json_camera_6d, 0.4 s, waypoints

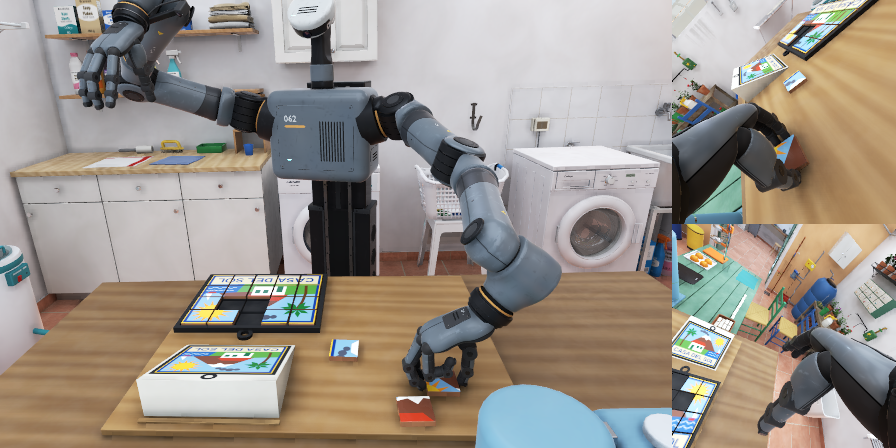R -379 -231 808, 3 94 34, -30 33 -90, 96, tips 17 -13 122, 29 106 123, 6 107 125, -18 107 121. L 165 242 700, 3 94 34, 100 -1 -6, 48, tips 17 -13 124, 26 -77 125, 6 -78 125, -13 -40 66. Base. Camera 497, -3 -94 -34
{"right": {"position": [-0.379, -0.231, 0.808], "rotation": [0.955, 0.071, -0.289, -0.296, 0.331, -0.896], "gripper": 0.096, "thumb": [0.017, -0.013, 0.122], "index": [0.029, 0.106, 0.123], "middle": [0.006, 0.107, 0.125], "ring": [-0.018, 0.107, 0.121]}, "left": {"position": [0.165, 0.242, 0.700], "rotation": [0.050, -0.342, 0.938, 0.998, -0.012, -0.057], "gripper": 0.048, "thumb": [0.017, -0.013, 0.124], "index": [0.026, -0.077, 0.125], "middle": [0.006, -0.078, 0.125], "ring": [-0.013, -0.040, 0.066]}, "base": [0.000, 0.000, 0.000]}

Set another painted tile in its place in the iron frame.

{"right": {"position": [-0.379, -0.231, 0.807], "rotation": [0.955, 0.072, -0.289, -0.296, 0.331, -0.896], "gripper": 0.096, "thumb": [0.017, -0.013, 0.122], "index": [0.029, 0.106, 0.124], "middle": [0.006, 0.107, 0.125], "ring": [-0.018, 0.107, 0.121]}, "left": {"position": [0.144, 0.209, 0.702], "rotation": [0.049, -0.348, 0.936, 0.999, -0.003, -0.053], "gripper": 0.032, "thumb": [0.018, -0.022, 0.123], "index": [0.026, -0.074, 0.124], "middle": [0.006, -0.074, 0.123], "ring": [-0.013, -0.040, 0.062]}, "base": [0.000, 0.000, 0.000]}
